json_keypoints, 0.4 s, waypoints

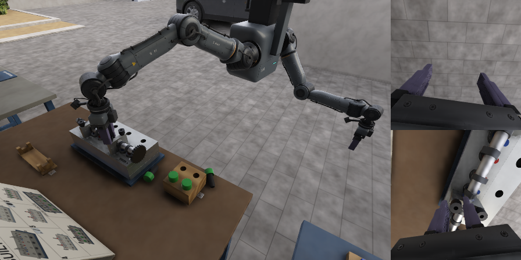R -88 -877 1031, 0 0 -100, -67 75 0, 30. L 614 183 746, 0 0 -100, 0 100 0, 94. Base. Camera 539 -1103 1526, -53 59 -61, 74 67 1
{"right": {"points": [-87.6, -877.0, 1151.0, -71.2, -895.4, 1030.9, -104.7, -857.8, 1031.1]}, "left": {"points": [614.2, 183.1, 866.2, 614.2, 240.1, 746.2, 614.2, 126.1, 746.2]}, "base": [0.0, 0.0, 0.000]}

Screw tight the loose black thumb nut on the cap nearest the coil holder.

{"right": {"points": [-87.4, -876.3, 1151.4, -63.0, -875.7, 1031.2, -113.3, -876.7, 1031.5]}, "left": {"points": [614.8, 183.5, 866.5, 614.8, 240.5, 746.5, 614.8, 126.5, 746.5]}, "base": [-0.3, 0.0, 0.000]}
